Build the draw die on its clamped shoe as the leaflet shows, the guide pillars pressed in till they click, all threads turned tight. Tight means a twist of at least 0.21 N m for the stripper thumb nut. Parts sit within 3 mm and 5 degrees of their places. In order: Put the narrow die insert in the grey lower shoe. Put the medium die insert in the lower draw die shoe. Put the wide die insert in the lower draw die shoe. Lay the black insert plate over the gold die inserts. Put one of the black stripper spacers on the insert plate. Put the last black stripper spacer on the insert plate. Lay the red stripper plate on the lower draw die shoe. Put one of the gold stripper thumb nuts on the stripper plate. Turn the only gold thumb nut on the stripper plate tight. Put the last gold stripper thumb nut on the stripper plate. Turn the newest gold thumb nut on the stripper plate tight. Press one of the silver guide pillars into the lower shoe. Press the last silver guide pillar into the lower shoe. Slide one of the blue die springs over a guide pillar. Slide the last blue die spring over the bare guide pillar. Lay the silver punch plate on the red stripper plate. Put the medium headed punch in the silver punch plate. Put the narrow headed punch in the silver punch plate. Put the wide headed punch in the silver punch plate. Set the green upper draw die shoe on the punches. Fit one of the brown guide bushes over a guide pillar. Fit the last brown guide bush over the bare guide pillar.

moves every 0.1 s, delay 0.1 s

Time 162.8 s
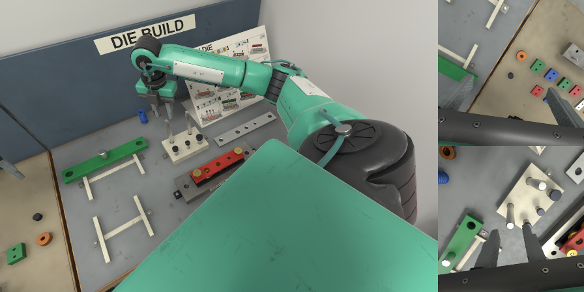C552 R456630382500600500598500481034e547594373 L378611300500600500444500417110e359571210 E453553

R502499497
hold
hold
hold
R499506499
R498514499
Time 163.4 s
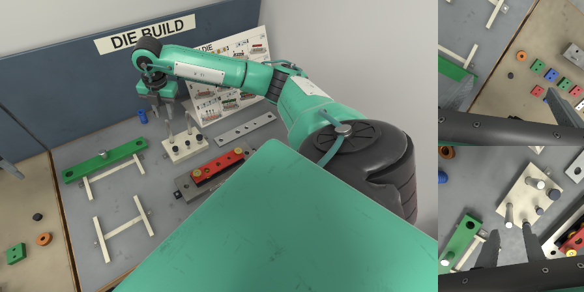C552 R457630381500600500598500481034e547594373 L378611300500600500444500417110e359571210 E453553

R498520499
R499522499
R500524499
R500522499500500501500
R501518499
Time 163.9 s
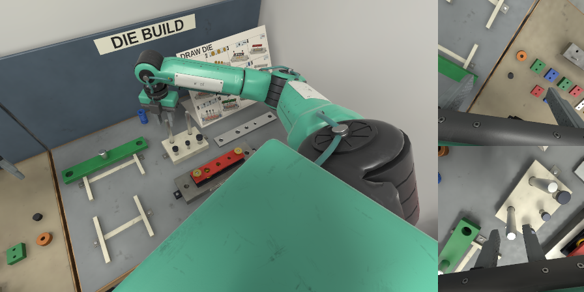C552 R456642381500600500598500481034e548598371 L378611300500600500444500417110e359571210 E453553

R501512499
R500506499
R500501499500500500466
hold
hold
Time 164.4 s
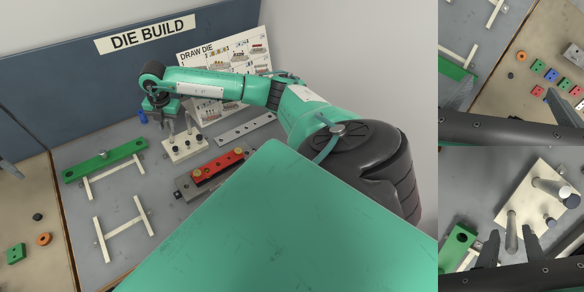C552 R456647382500600500598500481016e548599371 L378611300500600500444500417110e359571210 E453553

hold
R500497498
R500491498
R500484499
R501477499
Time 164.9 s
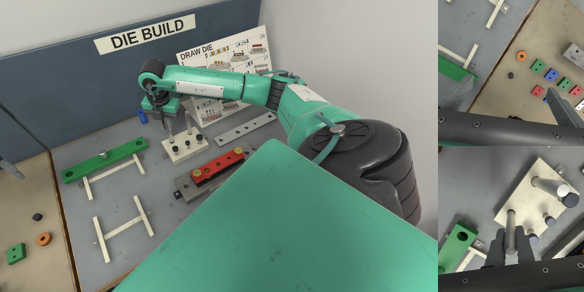C552 R456644381500600500598500481015e548598371 L378611300500600500444500417110e359571210 E453553

R501473498
R500472495500496500500
R499475489500492500500
R499480476501487500500
R501486462500481499500
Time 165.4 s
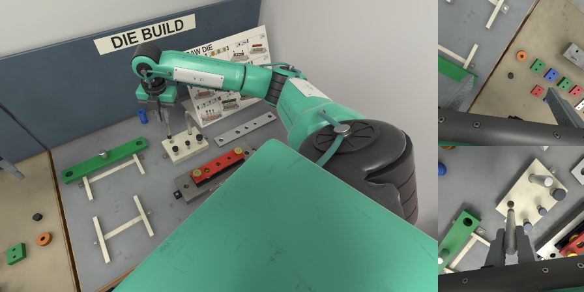C552 R455632376499600500600501492015e547595373 L378611300500600500444500417110e359571209 E453553

R505492453500476499500e497495502
R509497449500473500500e502490504
R515501449500471500500e506494502
R520504450500470500500e507500499
R525507453500471500500
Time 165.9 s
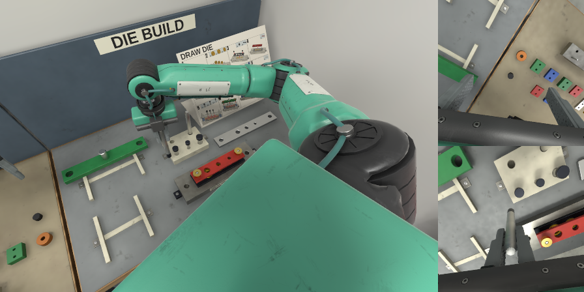C552 R461631351500600501591500541015e549592374 L378611300500600500444500417110e359571210 E453553

R528509457500473499500
R527510465499477499500
R523510473499482500500
R517510483500488500500
R510508490500493500500
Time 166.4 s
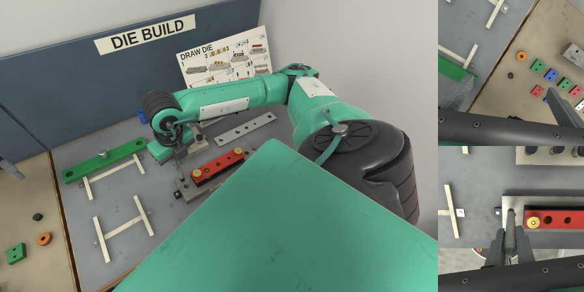C552 R473637335500600501570499572015e556594372 L378611300500600500444500417110e359571210 E453553

R505505496
hold
hold
hold
R501499498
R501501497
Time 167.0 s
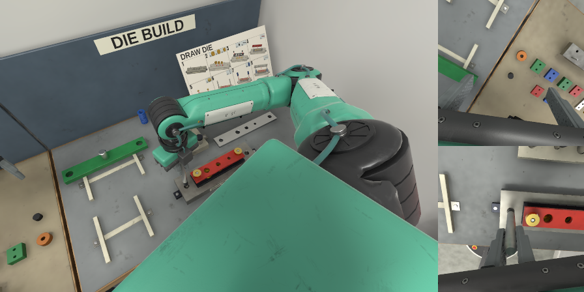C552 R474639334500600501568499573015e558594372 L378611300500600500444500417110e359571210 E453553

R502503497
R501504498
R501504499
R500504499
R500504499
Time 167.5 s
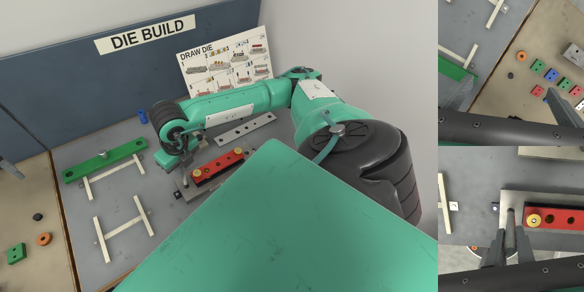C552 R475641334500600501568499573015e558595371 L378611300500600500444500417110e359571210 E453553

R500504499
R501504499
R501504499
R501504499
R500504499
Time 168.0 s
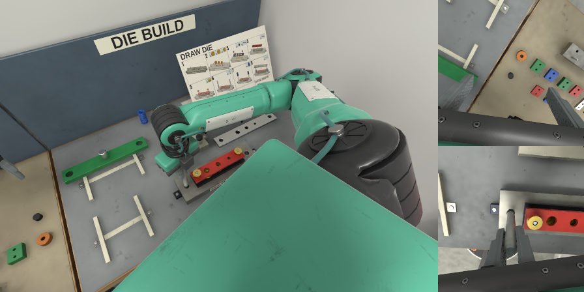C552 R475644333500600501568499573015e559596371 L378611300500600500444500417110e359571210 E453553

R500504499
R500504499
R500504499
R500504499
R501505499
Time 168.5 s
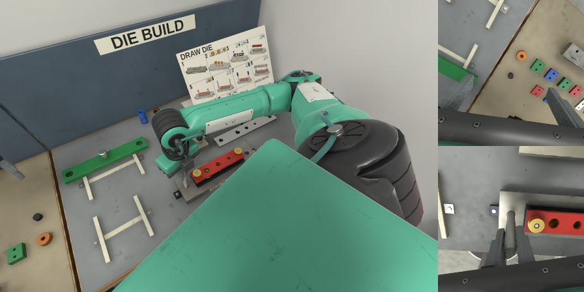C552 R474647334500600501568499573015e559597371 L378611301500600500444500417110e359571210 E453553

R501507499
R500509500
R500510499
R500511499
hold
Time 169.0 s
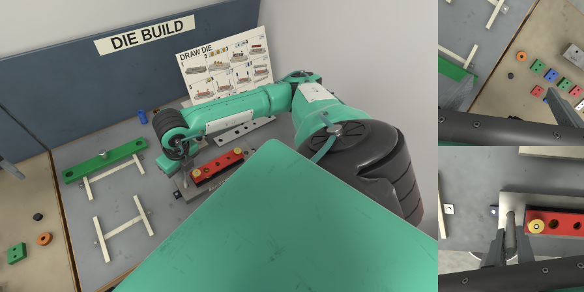C552 R474647334500600501568499573016e559597371 L378611301500600500444500417110e359571211 E453553

hold
hold
hold
R500505498
R500502498
R500499498
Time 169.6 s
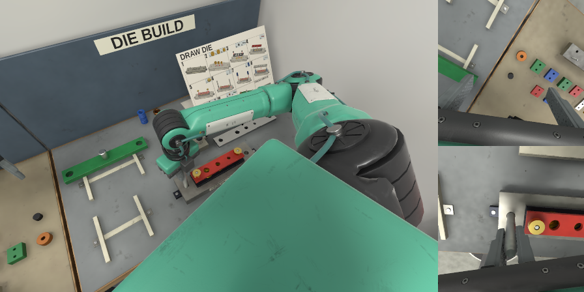C552 R474647334500600501568500573015e559598371 L378611301500600500444500417110e359571210 E453553

R500497498
hold
hold
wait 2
R500498498500500499510
hold
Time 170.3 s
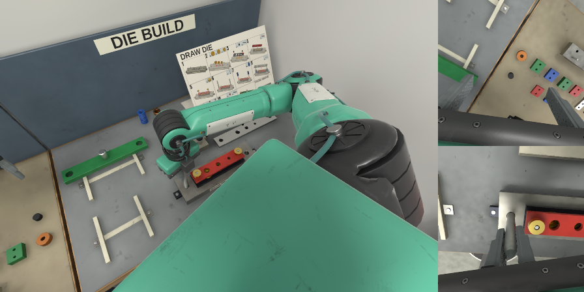C552 R475647334500600501568500573015e559597370 L378611300500600500444500417110e359571210 E453553

R500492498
R501485499
R501478499
R501473500
R501472499
